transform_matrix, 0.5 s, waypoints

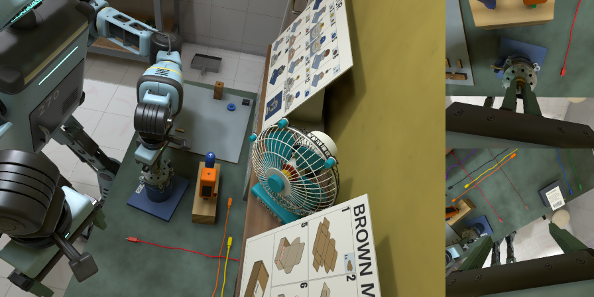R 499 -439 424, 0 0 -100, -16 -99 0, 110. L 461 -103 177, -5 0 -100, -8 -100 0, 14. Base. Camera 728 -528 943, -11 58 -81, 95 30 9
right matrix: 0.987 -0.162 0.001 0.499 -0.162 -0.987 -0.005 -0.439 0.002 0.005 -1.000 0.424; gripper: 0.110
left matrix: 0.996 -0.079 -0.050 0.461 -0.079 -0.997 0.004 -0.103 -0.050 -0.001 -0.999 0.177; gripper: 0.014
base: 0.000 0.000 0.000

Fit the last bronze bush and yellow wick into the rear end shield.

right matrix: 0.987 -0.162 0.001 0.498 -0.162 -0.987 -0.005 -0.439 0.002 0.005 -1.000 0.424
left matrix: 0.996 -0.077 -0.042 0.461 -0.077 -0.997 0.006 -0.103 -0.042 -0.002 -0.999 0.171; gripper: 0.011
